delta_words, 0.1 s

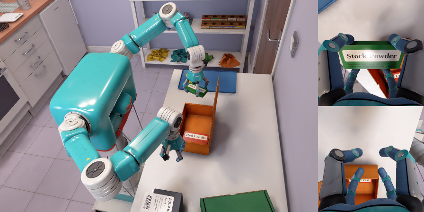R -31 837 556, 0 100 0, -49 1 87, 45, tips 0 -29 123, 29 0 123, 0 29 123, -29 0 123. L 96 850 944, -1 100 1, 100 1 10, 77, tips 0 49 124, 47 0 123, 0 -42 123, -41 0 123. Base. Camera 973, -8 71 70, 99 11 0

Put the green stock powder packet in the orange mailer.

R right 0 open 1t500500500i500500500m500500500r500500500 L left 5 down 3 near 46 ccw 9 close 15t500495500i486500499m502512498r509500498 B500500500
